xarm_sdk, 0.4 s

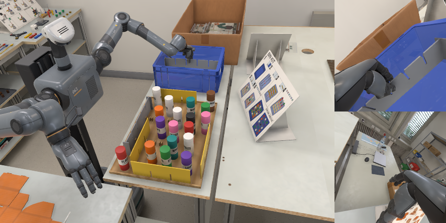R 482 -478 1228, -1 0 -100, 87 -49 -1, 96, tips 17 -13 122, 29 106 123, 6 107 125, -18 107 121. L 452 631 1016, 2 10 -99, -2 -99 -10, 0, tips 17 -39 123, 24 -55 124, 6 -53 124, -14 -43 56. Camera 957 -864 1895, -33 70 -63, 93 36 -8
right.set_servo_cartesian([482.3, -477.7, 1228.4, -179.6, -0.1, 60.6])
right.set_gripper_position(850)
right.move_thumb(16.9, -12.7, 121.9)
right.move_index(29.1, 106.0, 123.5)
right.move_middle(5.6, 107.0, 124.6)
right.move_ring(-18.0, 106.8, 121.1)
left.set_servo_cartesian([451.8, 631.0, 1015.7, -174.3, -0.8, -1.0])
left.set_gripper_position(0)
left.move_thumb(17.4, -39.4, 122.9)
left.move_index(24.2, -54.7, 124.1)
left.move_middle(5.6, -52.9, 124.5)
left.move_ring(-13.6, -43.2, 56.0)

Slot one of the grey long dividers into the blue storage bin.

right.set_servo_cartesian([482.1, -478.2, 1228.2, -179.6, -0.1, 60.6])
right.move_thumb(16.8, -12.7, 121.9)
left.set_servo_cartesian([452.4, 630.3, 1007.5, -174.3, -0.9, -1.1])
left.move_thumb(20.7, -63.3, 112.5)
left.move_index(23.2, -40.8, 117.6)
left.move_middle(5.6, -41.8, 118.4)
left.move_ring(-13.4, -42.7, 56.4)
